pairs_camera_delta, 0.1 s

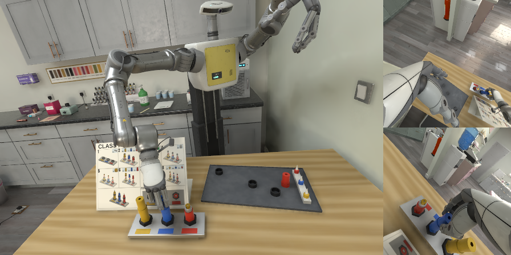R -97 251 655, 12 91 40, 21 37 -90, 21, tips 15 31 134, 26 68 135, 7 68 135, -11 43 69. L 251 -266 541, -58 69 44, -59 -73 36, 104, tips 9 10 133, 25 -112 135, 6 -113 135, -11 -113 131. Base. Camera 593, -12 -91 -40

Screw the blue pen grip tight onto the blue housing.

R: position x=+1 y=-1 z=+0 rotation rx=+0.6 ry=+3.6 rz=+1.5 grip=-15 thumb thumb_x=+1 thumb_y=+15 thumb_z=-4 index index_x=-1 index_y=-7 index_z=-2 middle middle_x=-1 middle_y=-6 middle_z=-2 ring ring_x=+0 ring_y=+0 ring_z=-3 | L: position x=-1 y=-1 z=+0 | base forward=+0 left=+0 turn_left=+0.0
